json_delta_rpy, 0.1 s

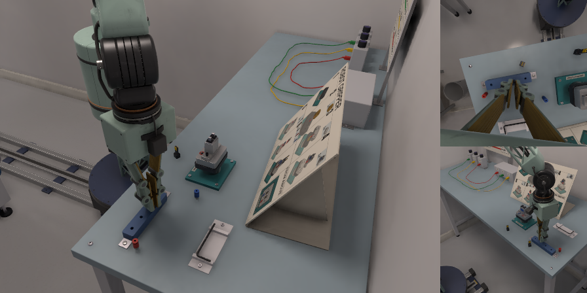R 574 -608 54, 0 0 -100, 32 95 0, 7. Camera 928 -1038 629, -31 73 -61, 91 41 2

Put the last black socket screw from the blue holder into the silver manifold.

{"arm": {"position": {"x": 0.0, "y": 0.0, "z": 8.0}, "grip": 0.00}}
